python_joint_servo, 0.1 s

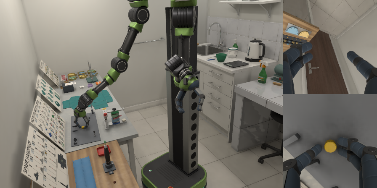R joints 7 25 36 -42 -34 -114, 603 -328 822, 0 0 -100, -73 68 0, 29, tips 0 -24 146, 12 23 147, -12 22 147. L joints 36 -4 134 -45 -78 -108, 388 562 1228, 41 46 -79, -38 87 31, 67, tips 0 42 145, 12 -42 147, -12 -41 147. Torso joints 827. Base. Camera 1051 1188 1705, -51 -76 -40, -81 58 -8
right.servo_j([0.126, 0.436, 0.629, -0.732, -0.597, -1.993])
right.gripper.move(0.029)
right.move_thumb(0.000, -0.024, 0.146)
right.move_index(0.012, 0.023, 0.147)
right.move_middle(-0.012, 0.022, 0.147)
left.servo_j([0.636, -0.071, 2.338, -0.779, -1.367, -1.887])
left.gripper.move(0.067)
left.move_thumb(0.000, 0.042, 0.145)
left.move_index(0.012, -0.042, 0.147)
left.move_middle(-0.012, -0.041, 0.147)
torso.move(0.827)
base.move(0.000, 0.000, 0.000)

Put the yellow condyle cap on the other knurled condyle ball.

right.servo_j([0.126, 0.438, 0.622, -0.738, -0.594, -1.987])
right.move_middle(-0.012, 0.022, 0.146)
left.servo_j([0.635, -0.071, 2.338, -0.780, -1.368, -1.887])
left.move_middle(-0.012, -0.042, 0.147)
